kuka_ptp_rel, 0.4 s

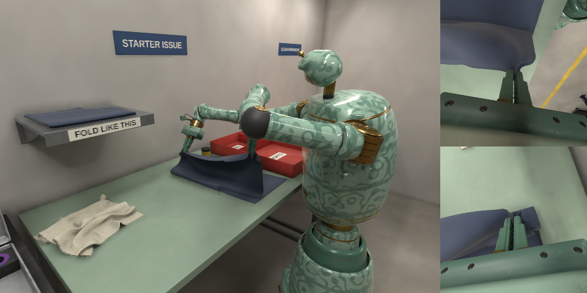R joints 84 40 -60 75 107 -80 2, 689 -218 131, 40 45 -80, 75 -66 0, 4. L joints 115 9 -82 110 147 -130 19, 389 1 209, 10 13 -99, -76 65 0, 4. Torso joints 235. Base. Camera 490 967 554, 2 -95 -32, -100 -2 -1

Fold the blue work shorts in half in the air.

R: PTP_REL {A1 -4.17, A2 2.61, A3 1.33, A4 2.51, A5 -1.19, A6 4.38, A7 -3.22}
R: GRIP(0.0)
L: PTP_REL {A1 -4.38, A2 -5.17, A3 -2.63, A4 0.95, A5 -5.59, A6 0.98, A7 4.86}
L: GRIP(6.5)
